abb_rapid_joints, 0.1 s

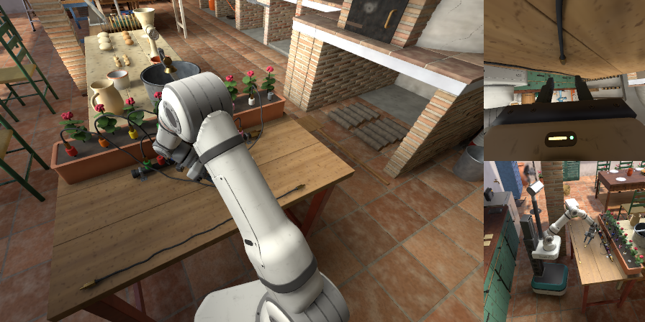R joints -25 43 97 -32 88 -24, 495 75 861, -35 -74 -58, 90 -43 0, 42. Torso joints 413. Base. Camera 3 131 1446, 68 -16 -71, -23 -97 0
MoveAbsJ [-25.1,43.0,97.3,-31.6,87.6,-23.8], vmax, fine, tool0;
g_MoveTo 41.5;
Set_torso [412.8];
Set_base [0.0,0.0,0.0];

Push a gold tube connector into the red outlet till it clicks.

MoveAbsJ [-24.7,44.4,98.2,-32.0,85.5,-22.8], vmax, fine, tool0;
g_MoveTo 26.5;
Set_base [-0.1,0.0,0.0];
